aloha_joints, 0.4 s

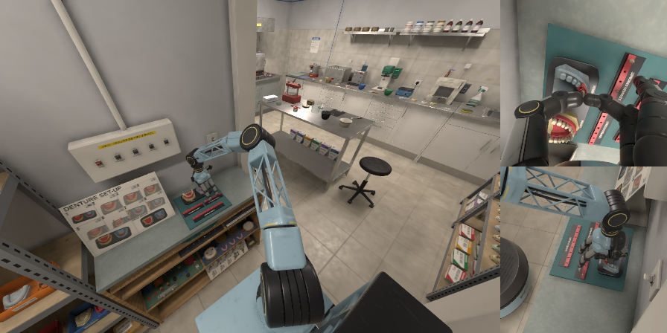R joints 30 68 49 80 124 -58 16, 848 -34 54, 0 -1 -100, -96 -27 0, 0, tips 0 -13 157, 30 95 176, 0 9 160, -30 97 176. Torso joints 632. Camera 10 155 914, 63 -44 -64, -57 -82 0
[0.530, 1.184, 0.860, 1.394, 2.165, -1.019, 0.274, 0.00, 0.000, -0.013, 0.157, 0.030, 0.095, 0.176, 0.000, 0.009, 0.160, -0.030, 0.097, 0.176, 0.632]

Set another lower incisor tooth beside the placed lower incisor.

[0.535, 1.171, 0.865, 1.404, 2.171, -1.024, 0.279, 0.05, 0.000, -0.017, 0.157, 0.030, 0.095, 0.176, 0.000, 0.012, 0.160, -0.030, 0.097, 0.176, 0.632]
